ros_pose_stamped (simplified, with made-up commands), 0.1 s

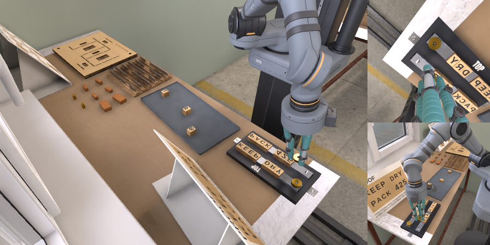R 394 295 877, -14 13 -98, 98 -9 -15, 24. Base. Camera 948 442 1474, -48 -55 -69, -74 68 -3
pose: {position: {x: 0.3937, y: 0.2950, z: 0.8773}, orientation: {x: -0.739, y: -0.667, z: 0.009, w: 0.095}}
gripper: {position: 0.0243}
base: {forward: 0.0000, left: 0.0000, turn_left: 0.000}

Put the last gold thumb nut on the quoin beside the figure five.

pose: {position: {x: 0.3858, y: 0.3236, z: 0.8662}, orientation: {x: -0.711, y: -0.696, z: 0.002, w: 0.101}}
gripper: {position: 0.0153}
base: {forward: 0.0000, left: 0.0001, turn_left: 0.000}
